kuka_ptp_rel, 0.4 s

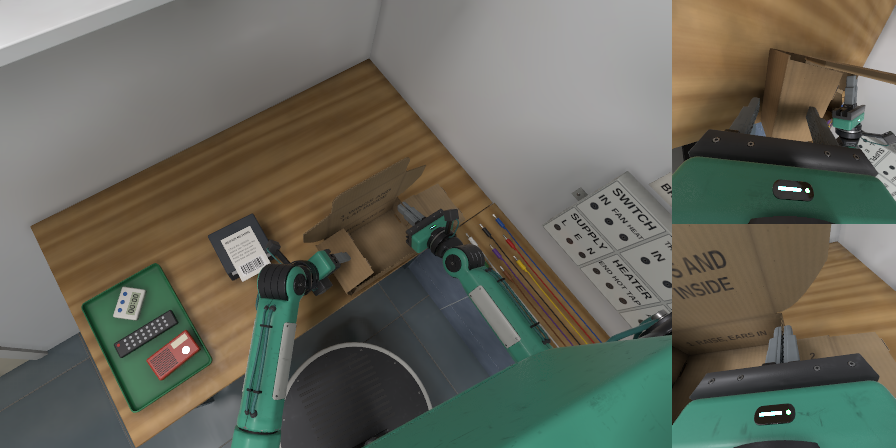R joints -21 10 0 100 40 -14 -32, 496 -282 915, 91 14 -39, 15 -99 -1, 2. L joints 0 5 -31 100 35 -71 39, 426 -49 930, 10 -63 -77, 14 -76 64, 70. Torso joints 905. Camera 241 116 1839, 29 -22 -93, -42 -90 8

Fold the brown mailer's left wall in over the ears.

R: GRIP(0.0)
L: PTP_REL {A1 1.88, A2 -3.51, A3 -5.28, A4 -2.01, A5 -14.47, A6 -0.71, A7 5.27}
L: GRIP(66.8)
